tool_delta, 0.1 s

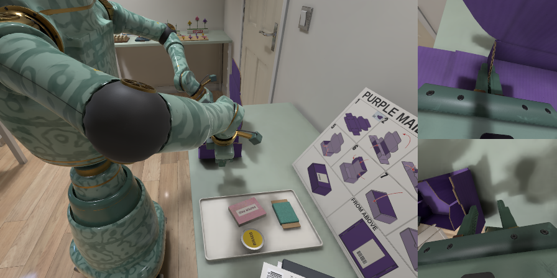R 34 446 539, 0 91 41, 6 41 -91, 40. L 50 476 868, 71 70 2, 3 0 -100, 2. Base. Camera 505, -1 58 82, 100 1 0

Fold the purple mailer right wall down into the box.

R502464490506500500515 L493500507499500500498 B500500500
